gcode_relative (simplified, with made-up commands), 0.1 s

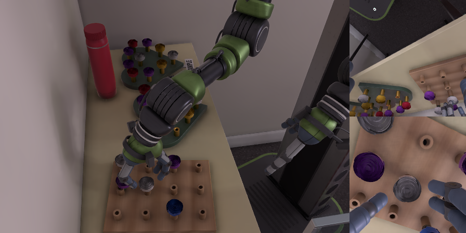R 592 -10 85, 0 0 -100, -100 0 0, 50, tips 0 -34 145, 12 33 146, -12 33 146. L 298 119 165, 21 -37 -91, 86 50 0, 126, tips 0 75 145, 12 -74 147, -12 -74 147. Base. Camera 746 409 744, -34 -61 -71, -87 49 0

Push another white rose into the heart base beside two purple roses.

T1 G91 G1 X-0.2 Y-1.1 Z-7.7 A0.0 B0.0 C0.0 S40.3
T1 M100 (thumb) 0.0 8.2 0.0
T1 M100 (index) 0.0 -8.1 0.0
T1 M100 (middle) 0.0 -7.9 0.0
